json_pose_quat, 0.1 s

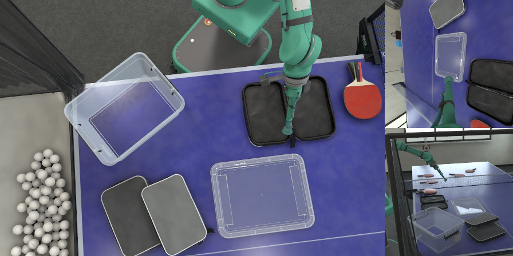R 461 512 294, 35 45 -82, -40 -72 -56, 40. Camera 789 368 1244, -15 -11 -98, -62 78 1
{"arm": {"position": [0.461, 0.512, 0.294], "rotation": [0.273, -0.921, 0.252, -0.114], "gripper": 0.040}}

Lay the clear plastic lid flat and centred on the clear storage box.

{"arm": {"position": [0.480, 0.526, 0.270], "rotation": [0.286, -0.897, 0.324, -0.096]}}
